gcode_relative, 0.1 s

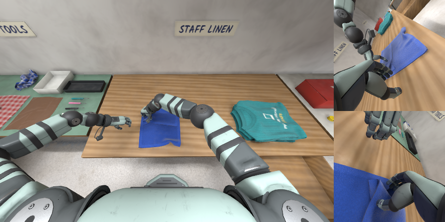R 541 135 842, -6 -9 -99, 54 84 -10, 43, tips 13 11 104, 18 67 105, 3 67 105, -11 68 102. L 445 258 889, 12 -4 -99, -37 92 -9, 39, tips 13 -14 105, 17 -65 106, 3 -65 105, -11 -66 102. Base. Head 0 55. Camera 127 2 1516, 57 0 -82, 0 -100 0

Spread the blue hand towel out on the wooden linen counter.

T1 G91 G1 X0.3 Y0.5 Z-3.7 A-0.1 B0.2 C0.0 S43.5
T2 G91 G1 X0.0 Y0.4 Z-0.1 A0.0 B0.0 C0.0 S39.1
